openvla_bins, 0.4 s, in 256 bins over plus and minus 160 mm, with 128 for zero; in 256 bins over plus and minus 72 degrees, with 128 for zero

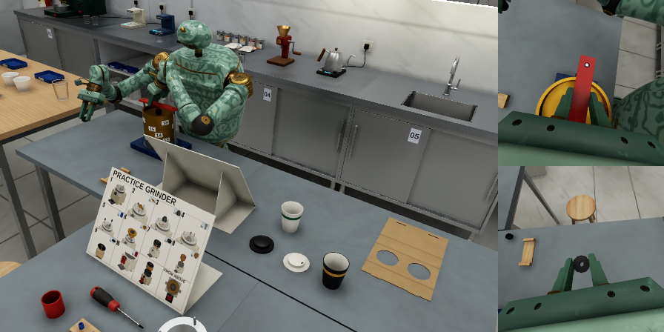R -741 -220 1730, -29 96 -7, -92 -25 31, 28. L -448 -299 1791, -47 55 69, 55 -43 72, 29. Base. Camera 939, 5 -85 -52

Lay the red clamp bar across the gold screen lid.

128 128 128 128 128 128 43 127 134 130 130 129 128 0 128 128 128
